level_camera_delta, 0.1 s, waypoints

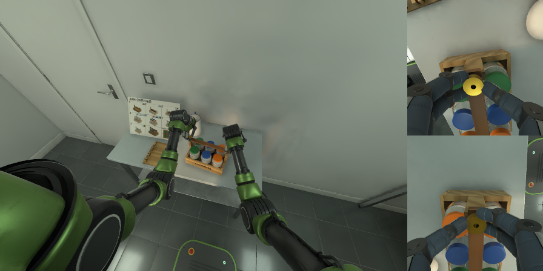R 151 742 529, 0 100 0, -28 0 -96, 13, tips 0 -17 143, 12 10 144, -12 16 146. L -85 742 626, 0 100 0, 59 0 81, 15, tips 0 16 143, 12 -17 146, -12 -15 145. Base. Head 15 49. Camera 935, 0 76 65, 100 0 0

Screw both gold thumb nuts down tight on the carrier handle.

R498499500500523500488t500525486i500484493m500476489 L499500500500523500486t500474486i500527487m500522490 B500500500 E500500
